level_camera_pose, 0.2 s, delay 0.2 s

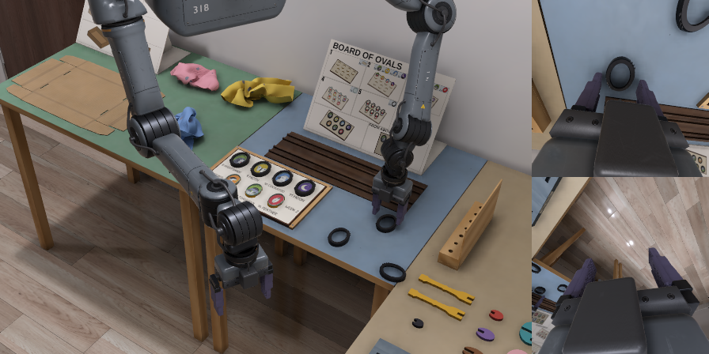R -49 1114 972, 0 100 0, -90 0 -43, 94. L 334 1321 1457, 0 100 0, -82 0 57, 62. Base. Camera 1361, 0 63 77, 100 0 0
R488778493500600500410500457094 L583830614500600500418500557062 B500500500

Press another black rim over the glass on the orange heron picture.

L583836614500600500417500556062
